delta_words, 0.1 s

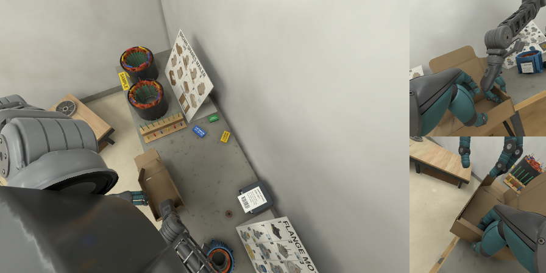R -166 906 -36, 8 98 -15, -49 17 85, 4, tips 14 34 123, 21 52 124, 4 54 123, -12 55 120. L -281 806 -7, 43 90 -11, -86 36 -36, 46, tips 15 -17 124, 21 -78 125, 4 -79 125, -13 -81 122. Base. Head 55 69. Camera 931, 0 93 36, 100 0 0

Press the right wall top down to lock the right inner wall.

R right 1 down 8 near 4 tipnear 2 tipright 1 close 4t504520493i498491496m500498499r500500500 L right 27 down 9 near 42 tipaway 4 ccw 3 tipright 1 close 7t500498500i500503500m500501500r500500500 B500500500
